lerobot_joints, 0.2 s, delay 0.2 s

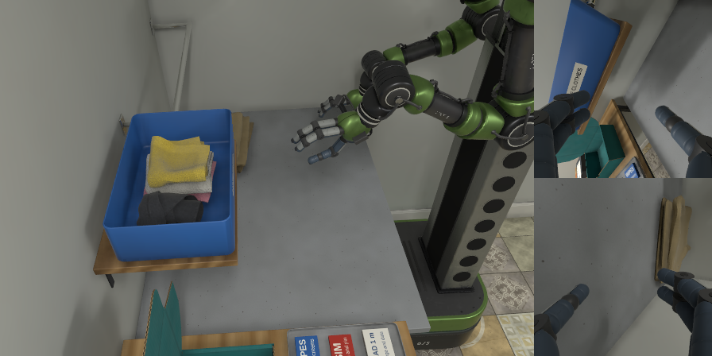R joints -8 -37 113 -1 -67 7, 336 -201 87, 76 1 -64, 64 1 76, 80, tips 0 -49 146, 12 48 147, -12 48 147. L joints 9 -19 140 12 -98 15, 472 255 341, 88 12 -46, -39 -36 -84, 76, tips 0 47 146, 12 -46 147, -12 -46 147. Torso joints 722. Base. Camera 574 1041 1001, -1 -73 -68, -100 4 -3
{"right_j1.pos": -7.8, "right_j2.pos": -36.5, "right_j3.pos": 113.3, "right_j4.pos": -1.3, "right_j5.pos": -67.0, "right_j6.pos": 7.4, "right_grip.pos": 63, "right_thumb_x.pos": 0.0, "right_thumb_y.pos": -48.8, "right_thumb_z.pos": 145.6, "right_index_x.pos": 11.5, "right_index_y.pos": 47.9, "right_index_z.pos": 146.8, "right_middle_x.pos": -11.5, "right_middle_y.pos": 47.9, "right_middle_z.pos": 146.7, "left_j1.pos": 8.7, "left_j2.pos": -18.9, "left_j3.pos": 140.4, "left_j4.pos": 12.0, "left_j5.pos": -97.7, "left_j6.pos": 14.6, "left_grip.pos": 60, "left_thumb_x.pos": 0.0, "left_thumb_y.pos": 47.1, "left_thumb_z.pos": 145.8, "left_index_x.pos": 11.5, "left_index_y.pos": -46.1, "left_index_z.pos": 147.0, "left_middle_x.pos": -11.5, "left_middle_y.pos": -46.1, "left_middle_z.pos": 146.9, "t1.pos": 721.9, "forward.pos": 0.0, "left.pos": 0.0, "turn_left.pos": 0.0}

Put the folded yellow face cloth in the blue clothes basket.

{"right_j1.pos": -7.9, "right_j2.pos": -36.5, "right_j3.pos": 113.3, "right_j4.pos": -1.3, "right_j5.pos": -67.0, "right_j6.pos": 7.5, "right_grip.pos": 63, "right_thumb_x.pos": 0.0, "right_thumb_y.pos": -48.6, "right_thumb_z.pos": 145.6, "right_index_x.pos": 11.5, "right_index_y.pos": 48.3, "right_index_z.pos": 146.8, "right_middle_x.pos": -11.5, "right_middle_y.pos": 48.3, "right_middle_z.pos": 146.6, "left_j1.pos": 7.1, "left_j2.pos": -28.7, "left_j3.pos": 135.7, "left_j4.pos": 2.3, "left_j5.pos": -84.5, "left_j6.pos": 3.8, "left_grip.pos": 64, "left_thumb_x.pos": 0.0, "left_thumb_y.pos": 49.3, "left_thumb_z.pos": 145.8, "left_index_x.pos": 11.5, "left_index_y.pos": -47.7, "left_index_z.pos": 147.0, "left_middle_x.pos": -11.5, "left_middle_y.pos": -47.7, "left_middle_z.pos": 146.9, "t1.pos": 721.9, "forward.pos": 0.0, "left.pos": 0.0, "turn_left.pos": 0.0}
